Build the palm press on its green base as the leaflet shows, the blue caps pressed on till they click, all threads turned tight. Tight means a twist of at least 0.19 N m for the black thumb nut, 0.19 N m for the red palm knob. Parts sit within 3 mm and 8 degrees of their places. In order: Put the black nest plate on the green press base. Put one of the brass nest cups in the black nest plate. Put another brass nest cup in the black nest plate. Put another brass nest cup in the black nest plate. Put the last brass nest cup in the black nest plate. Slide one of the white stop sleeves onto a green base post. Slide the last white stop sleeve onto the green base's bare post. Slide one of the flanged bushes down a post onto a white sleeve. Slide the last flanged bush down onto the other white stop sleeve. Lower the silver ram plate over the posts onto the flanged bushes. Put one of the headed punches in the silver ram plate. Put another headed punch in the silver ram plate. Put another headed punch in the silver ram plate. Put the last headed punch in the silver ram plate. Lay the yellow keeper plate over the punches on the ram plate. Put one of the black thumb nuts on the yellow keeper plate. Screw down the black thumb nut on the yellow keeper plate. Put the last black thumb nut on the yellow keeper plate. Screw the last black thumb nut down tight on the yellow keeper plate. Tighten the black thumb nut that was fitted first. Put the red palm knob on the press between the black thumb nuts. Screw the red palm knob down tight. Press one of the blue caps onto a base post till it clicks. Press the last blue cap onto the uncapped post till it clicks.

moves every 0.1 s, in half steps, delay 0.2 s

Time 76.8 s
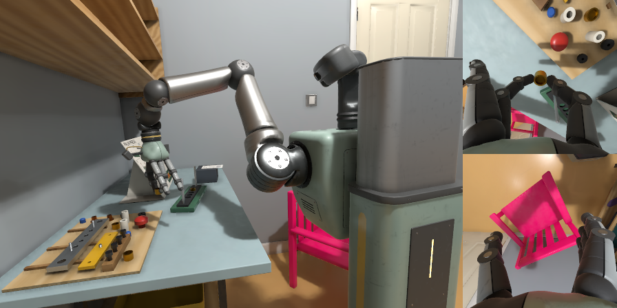C509 R656551544500600500404500472126t500425645i523574647m500574647r477574647e681472473 L440550430504600495423506564018t500520645i523409639m500484646r477410639e513464448

L522486604502468500500
L522496604502468500500r500501500
L520506602502470500500
L520518604502468500500r500503502e490502502
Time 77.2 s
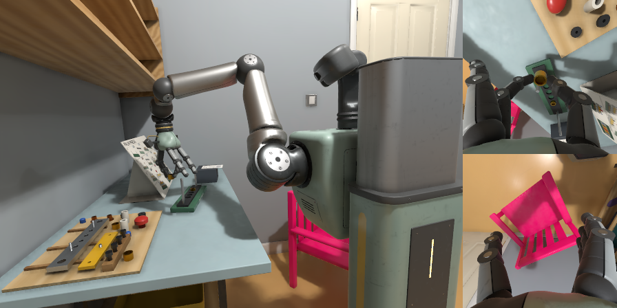C509 R656552544500600500404500472126t500425645i523574647m500574647r477574647e681472473 L445546453505600497411506544018t500520645i523409639m500484646r477409638e518462446

L519534598502470500500e486508509
L517548590502472500500
L515556579502476500500
L513558561502482500500
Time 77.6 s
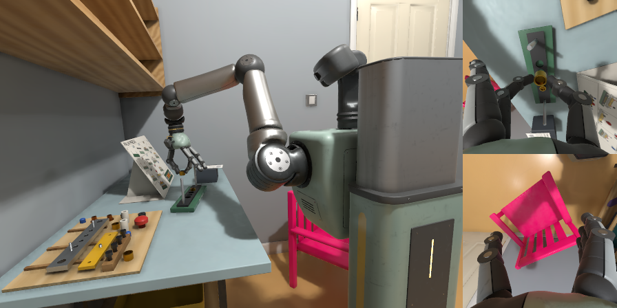C509 R656552544500600500404500472126t500425645i523574647m500574647r477574647e681472473 L450551476506600498403506523018t500520645i523409639m500484646r477412640e516464449

L509556543502486500500
L507550531502490500500
L505540522502492502500
L503530512
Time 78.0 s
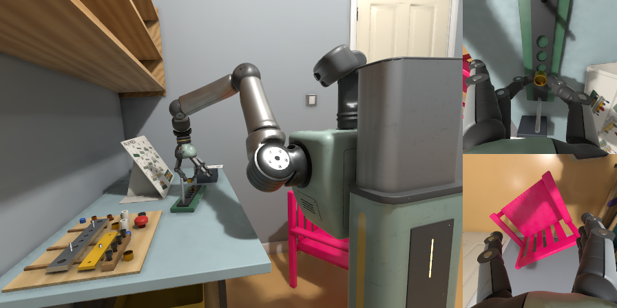C509 R656552544500600500404500472126t500425645i523574647m500574647r477574647e681472473 L452564489507600499401507510018t500520645i523409638m500484646r477412640e514470455

L501518506502498500500
hold
hold
hold
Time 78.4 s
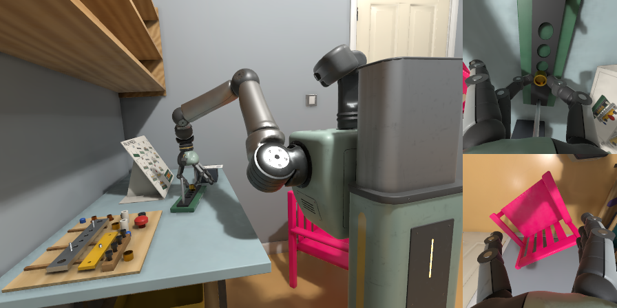C509 R656552544500600500404500472126t500425645i523574647m500574647r477574647e681472473 L453570492506600500400506507018t500520645i523409638m500484646r477412640e513472457

hold
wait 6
L499500496
L500502492
L499504488
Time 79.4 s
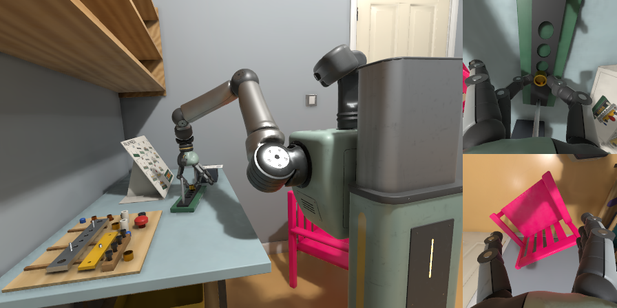C509 R656552544500600500404500472126t500425645i523574647m500574647r477574647e681472473 L453570492506600500400506507018t500520645i523408638m500484646r477412640e513472457

L497504488498500500500
L497506488
L500506490
L500506492
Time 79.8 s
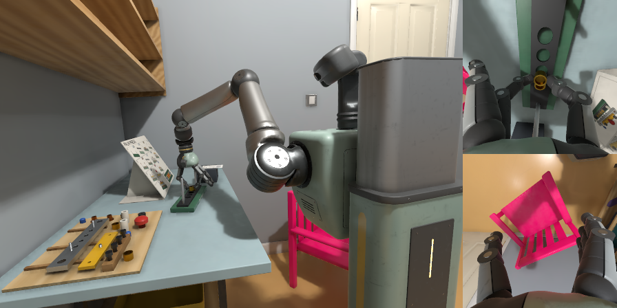C509 R656551544500600500404500472126t500425645i523574647m500574647r477574647e681472473 L453571490506600499400506507018t500520645i523408638m500484646r477412640e514472458

L499504494
L499504496
L500504498
L500504500
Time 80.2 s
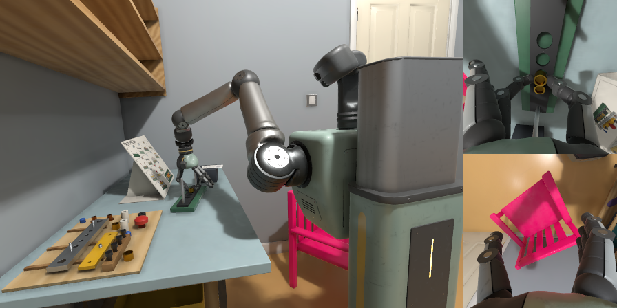C509 R656551544500600500404500472126t500425645i523574647m500574647r477574647e681472473 L453572489506600499400506507018t500520645i523408638m500484646r477412640e514473458

L500504498
L500506498
hold
L500498498
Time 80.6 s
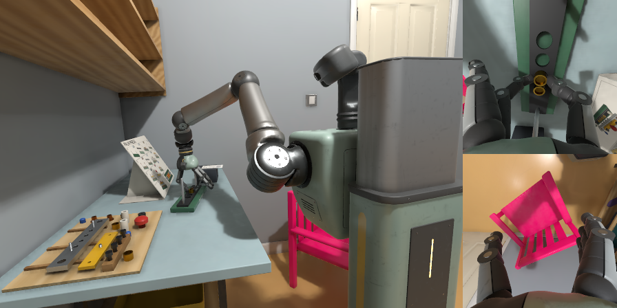C509 R656551544500600500404500472126t500425645i523574647m500574647r477574647e681472473 L452574489506600499400506507018t500519644i523408638m500484646r477412640e514473459

hold
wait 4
L502502498
hold
L500502498
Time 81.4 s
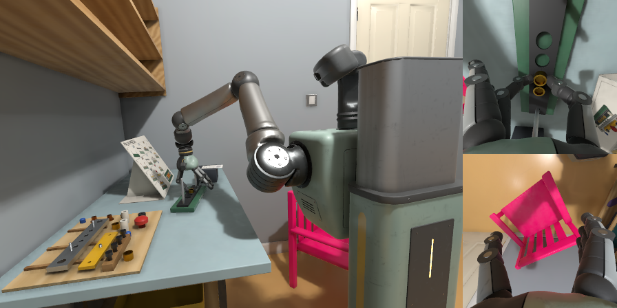C509 R656551544500600500404500472126t500425645i523574647m500574647r477574647e681472473 L452574489506600499400506507018t500519644i523408638m500483646r477412640e514473459

L500502498498500500500
hold
hold
L500502498t500498499i500499499m500503499
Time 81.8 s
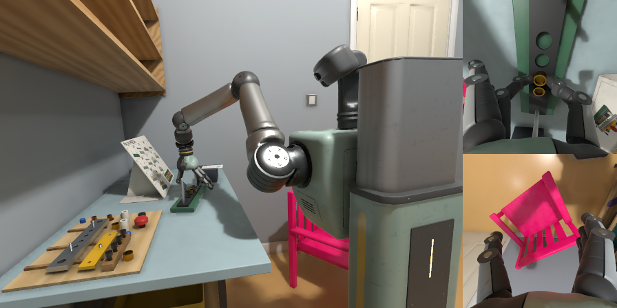C509 R656552544500600500404500472126t500425645i523574647m500574647r477574647e681472473 L452574489506600498400506507018t500519644i523408638m500483646r477412640e514473459

L500502498502502500500t500499500i500499500m500501500
Lt500501500m500499500
Li500499499
Lt500502500m500499499
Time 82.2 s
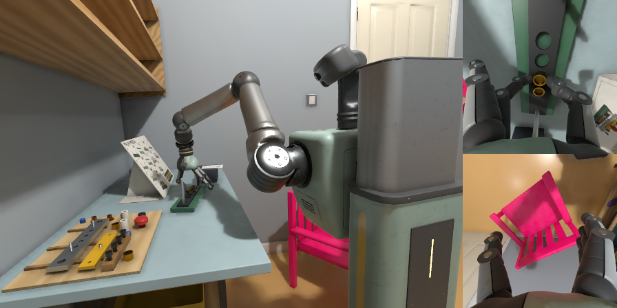C509 R656552544500600500404500472126t500425645i523574647m500574647r477574647e681472473 L452574489505600499400506508020t500519644i523409638m500482647r477412640e514473459

Lt500503500
Lt500506501m500497500
Lt500506501m500497500
Lt500507501m500498500
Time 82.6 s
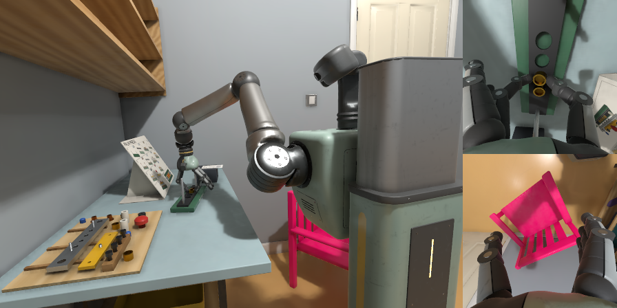C509 R656552544500600500404500472126t500425645i523574647m500574647r477574647e681472473 L452574489506600499400506508022t500520644i523408638m500480646r477412640e514473459

hold
L499494496i500499499m500499500r500498499
L498474490500502498500t500500501i500495497r500493495
L495452478500504500500i500494495r500491494
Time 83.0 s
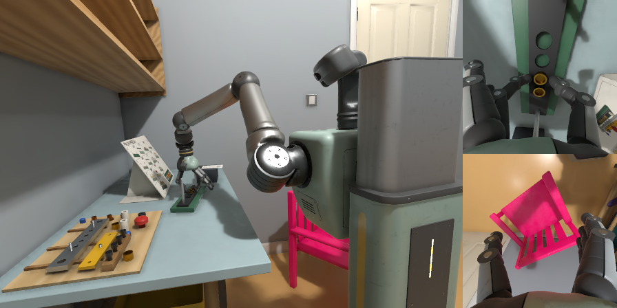C509 R656552544500600500404500472126t500425645i523574647m500574647r477574647e681472473 L452574489506600499400506508030t500526644i523408638m500478646r477412640e514473459

L492438465500508500500t500498500i500492494r500490493
L492430451500514500500i500494495r500492494
L488424435500520500500i500495496r500495495
L487426419500524500500
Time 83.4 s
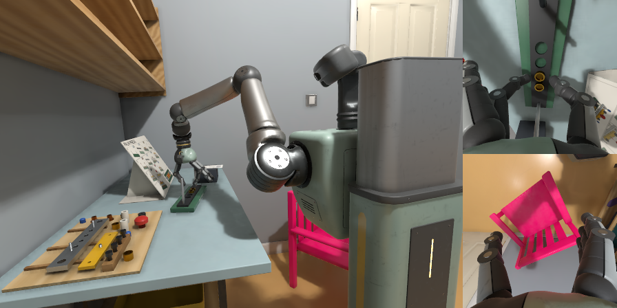C509 R656551544500600500404500472126t500425645i523574647m500574647r477574647e681472473 L451561482506600499401506514030t500525645i523400631m500478646r477402633e516468453

L484438407500528498500i500497498r500497497
L483454399500530498500i500498498
L480472396500532500500
L481486392498532500500e497498497
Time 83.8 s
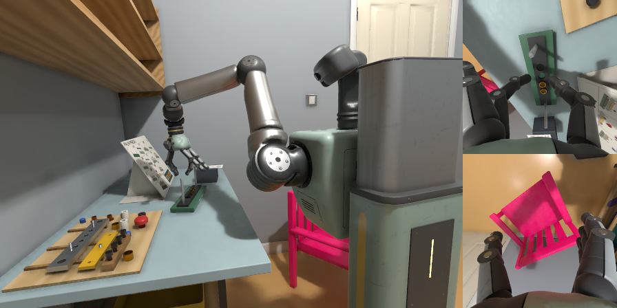C509 R656551544500600500404500472126t500425645i523574647m500574647r477574647e681472473 L448548462506600498406506534029t500525645i523398630m500478646r477402633e518463447

L480500388498532500500i500498498e488502503
L480512388500534500500
L481522392498534500500
L481528394498532500500
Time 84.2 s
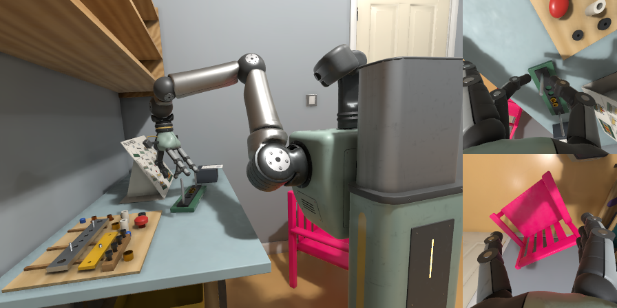C509 R656551544500600500404500472126t500425645i523574647m500574647r477574647e681472473 L443547439505600497418505557029t500525645i523399631m500478646r477401633e516463447

L481534394498532500500
L481538394498532500500
L482542396498530500500e434520500
L482544397498530500500
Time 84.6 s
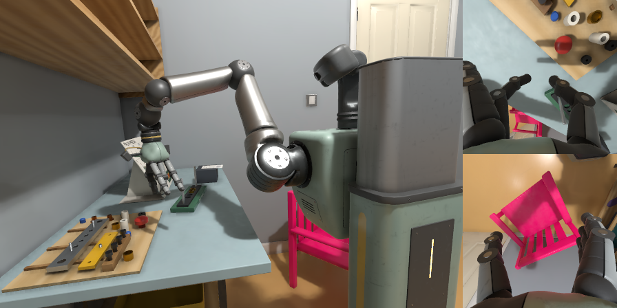C509 R656552544500600500404500472126t500425645i523574647m500574647r477574647e681472473 L439554416504600496434506575029t500525645i523399631m500478646r477401633e505467450

L483544399498530500500
L484542407498528500500
L486542413500526500500
L489534429500522500500
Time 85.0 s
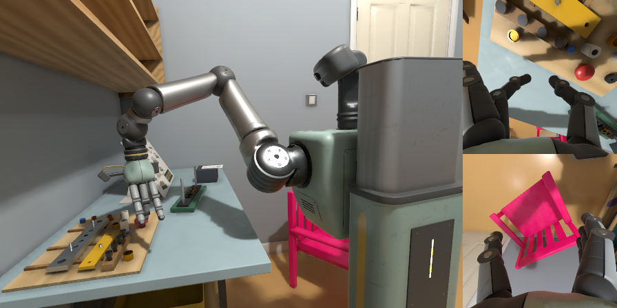C509 R656551544500600500404500472126t500425645i523574647m500574647r477574647e681472473 L435564394503600495452506588029t500525645i523399631m500478646r477401632e488472446

L491528440498518500500
L492520455498514500500
L495516466500510500500
L498508480500506500500
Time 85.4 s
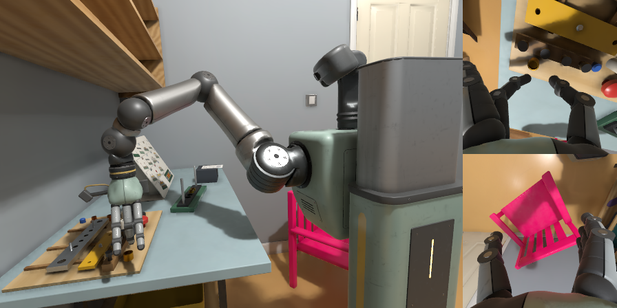C509 R656551544500600500404500472126t500425645i523574647m500574647r477574647e681472473 L433571381503600495465506594029t500525645i523399631m500478646r477401632e477475441

L500502490
hold
hold
hold
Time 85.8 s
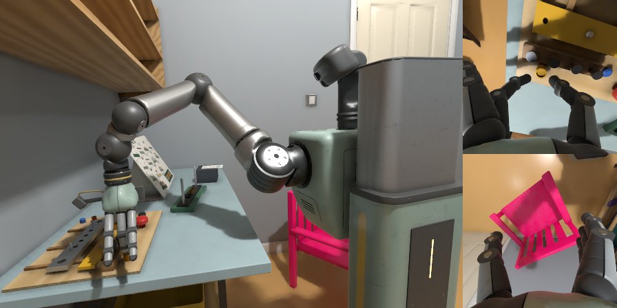C509 R656551544500600500404500472126t500425645i523574647m500574647r477574647e681472473 L432572378503600494468506595029t500525645i523399631m500478646r477401632e475476439

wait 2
L500508500500500502500
L500518500
L502522500
L502520498
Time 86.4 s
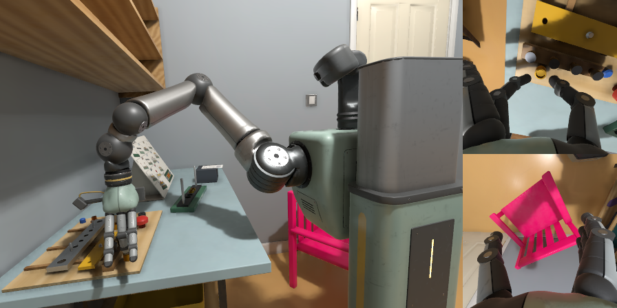C509 R656551544500600500404500472126t500425645i523574647m500574647r477574647e681472473 L432574378502600495468506595029t500525645i523399631m500478646r477401632e474477440

L502516498e496502499
L502510498
L500504500
hold
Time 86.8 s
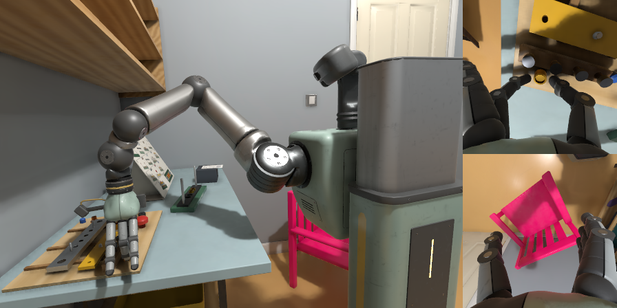C509 R656551544500600500404500472126t500425645i523574647m500574647r477574647e681472473 L432578378502600495468506595029t500525645i523399631m500478646r477401632e472478439

hold
L502500498
Lt500499500i500498498m500501500
Lt500496500m500504500
hold
Lt500496500m500504500
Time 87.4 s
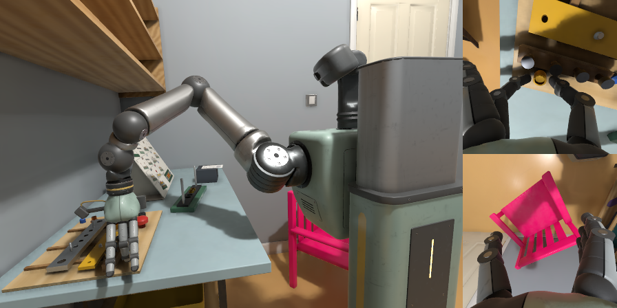C509 R656551544500600500404500472126t500425645i523574647m500574647r477574647e681472473 L432578378502600495468506595028t500524645i523400631m500479646r477401632e472478439

Lt500496500m500505500
Lt500496500
Lt500499500m500502500
Lt500497499i500500499m500506498r500499499
Li500502502r500501501
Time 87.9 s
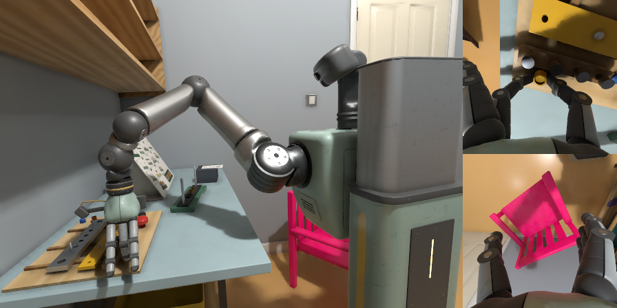C509 R656551544500600500404500472126t500425645i523574647m500574647r477574647e681472473 L432578378502600495468506595020t500520645i523400632m500482647r477401632e472478439

Lt500495498i500504503m500508497r500503502
Li500503502m500507498r500503502
Lt500495499i500503502
Li500504503r500505503
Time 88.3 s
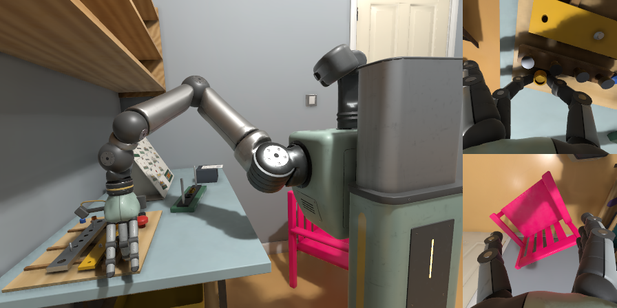C509 R656551544500600500404500472126t500425645i523574647m500574647r477574647e681472473 L432578378502600495468506595018t500519645i523405635m500483646r477405635e472478439

L502496500i500505504r500506504
L503486503500498500500
L503474512500496500500i500502501r500505503
L506462527500492500500i500498498
L509452543500486500500
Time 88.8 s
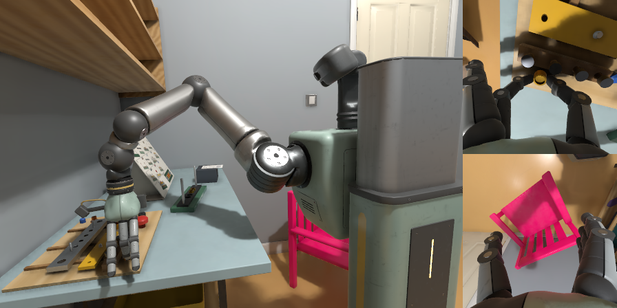C509 R656551544500600500404500472126t500425645i523574647m500574647r477574647e681472473 L432576379502600494467506594018t500519645i523409639m500483647r477410639e474477440

L513446561500480500500i500501500
L516444576500476500500i500504503
L516448585502472500500
L517450588502470500500i500504502e579472514
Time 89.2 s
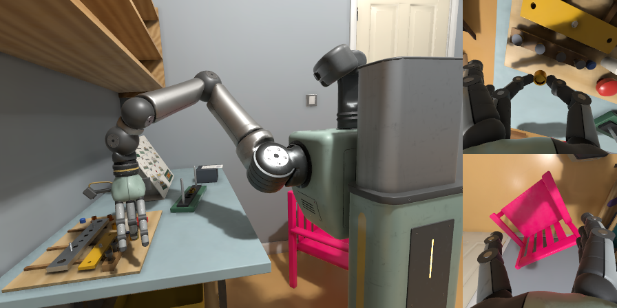C509 R656551544500600500404500472126t500425645i523574647m500574647r477574647e681472473 L434566390502600494456506589018t500519645i523409638m500483647r477413640e488472447

L517454588502470500500i500501500e577474506
L518458592502470500500e570478501
L516462595502470500500i500501500e563482499
L517464597500470498500e554482493
